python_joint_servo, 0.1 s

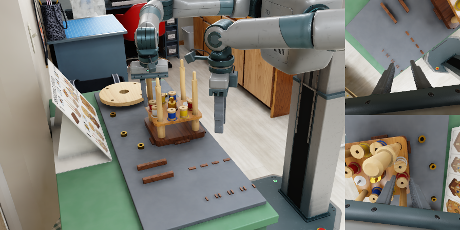R joints 94 8 -96 80 -86 93 -3, 632 4 135, -4 -14 -99, 96 -28 0, 38. L joints 126 59 -124 115 -75 81 18, 525 366 213, 0 0 -100, -51 -86 0, 45. Torso joints 736. Base. Camera 916 1204 749, -25 -84 -48, -95 31 -5
right.servo_j([1.644, 0.148, -1.678, 1.400, -1.494, 1.628, -0.047])
right.gripper.move(0.038)
left.servo_j([2.197, 1.038, -2.161, 2.003, -1.313, 1.415, 0.314])
left.gripper.move(0.045)
torso.move(0.736)
base.move(0.000, 0.000, 0.000)

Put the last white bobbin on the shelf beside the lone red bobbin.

right.servo_j([1.660, 0.146, -1.668, 1.400, -1.481, 1.642, -0.045])
right.gripper.move(0.044)
